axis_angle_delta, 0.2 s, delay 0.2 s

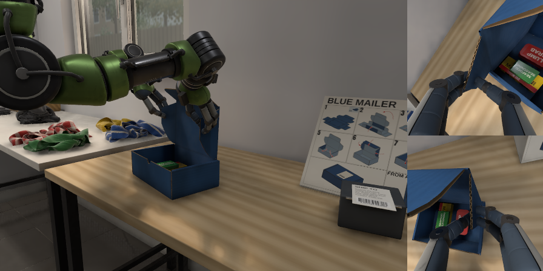R 541 -92 189, 47 22 -86, 21 -97 -14, 0, tips 0 -7 144, 12 8 146, -12 7 146. L 569 196 187, 55 -25 -80, -73 -61 -31, 0, tips 0 6 144, 12 -8 145, -12 -11 146. Base. Camera 77 -726 330, 58 79 -21, 81 -59 1

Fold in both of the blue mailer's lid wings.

right position: -0.3 0.2 -0.1; rotation: 0.20 -0.72 -0.66 2.0; thumb: 0.0 2.2 -1.3; index: 0.0 -1.9 -0.9; middle: 0.0 -1.8 -0.9
left position: -1.9 -1.4 0.0; rotation: -0.39 0.40 0.83 19.1; thumb: 0.0 -2.1 -1.3; index: 0.0 1.4 -0.7; middle: 0.0 1.9 -0.9
base: 0.0 0.0 0.0
